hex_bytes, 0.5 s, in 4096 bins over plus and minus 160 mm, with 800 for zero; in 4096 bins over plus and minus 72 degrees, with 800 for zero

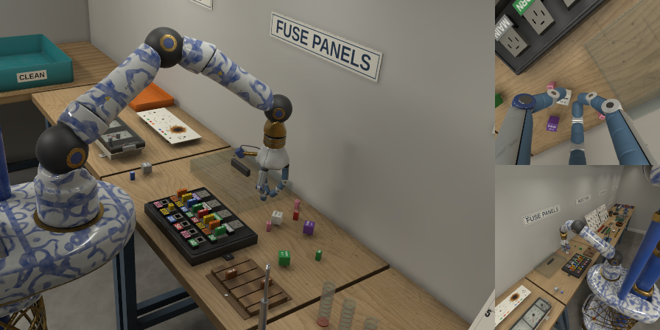R 112 786 1302, -1 100 0, 52 1 85, 15, tips 0 -28 146, 7 4 147, -8 5 147. Base. Camera 874, 3 48 88, 100 -7 0

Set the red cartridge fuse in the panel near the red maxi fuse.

4FFA9C9A08017FB737E62800800800800800800800800800800800800
